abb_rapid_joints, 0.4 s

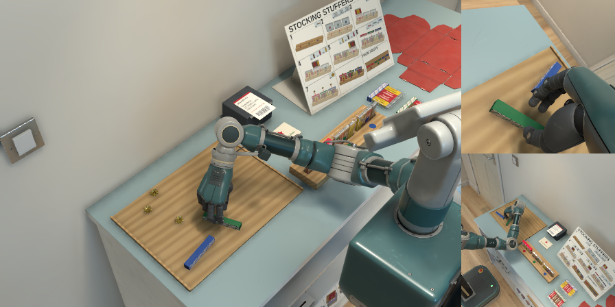R joints 50 17 -44 82 80 -95 -65, 513 24 52, -1 0 -100, -38 92 1, 26, tips 15 26 124, 24 67 126, 6 67 125, -10 41 66, -21 39 60. Torso joints 718. Base. Camera -89 588 1149, 48 -49 -73, -72 -69 -2
MoveAbsJ [49.9,17.3,-43.7,81.5,80.2,-95.1,-64.7], vmax, fine, tool0;
g_MoveTo 26.4;
Set_thumb [14.6,25.8,124.3];
Set_index [23.9,67.2,125.8];
Set_middle [5.8,67.2,125.0];
Set_ring [-9.8,40.7,66.1];
Set_little [-21.5,39.0,59.6];
Set_torso [718.0];
Set_base [0.0,0.0,0.0];

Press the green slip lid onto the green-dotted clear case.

MoveAbsJ [48.7,17.6,-44.2,81.4,79.2,-93.8,-66.0], vmax, fine, tool0;
g_MoveTo 26.5;
Set_thumb [14.7,25.7,124.4];
Set_middle [5.8,67.3,125.0];
Set_ring [-9.8,40.7,65.4];
Set_little [-21.3,39.0,59.7];
Set_base [0.1,0.0,0.0];
